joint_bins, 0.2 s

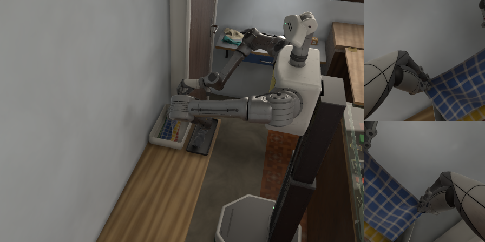R joints 41 67 -86 105 -36 -46 115, 629 -287 198, 50 0 -87, 85 21 49, 0, tips 17 41 136, 24 53 135, 8 52 135, -12 51 131. L joints 80 15 -121 99 5 -87 141, 617 -83 201, 50 -7 -87, -87 0 -50, 0, tips 17 -43 136, 26 -54 136, 8 -54 137, -11 -51 131. Torso joints 913. Base. Camera 178 1222 1371, 21 -72 -66, -96 -29 1

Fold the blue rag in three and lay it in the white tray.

127 128 128 126 124 132 129 0 128 128 128 128 128 128 128 128 128 128 128 128 126 127 128 127 127 127 128 0 128 128 128 128 128 128 128 128 128 128 128 128 128 128 128 128
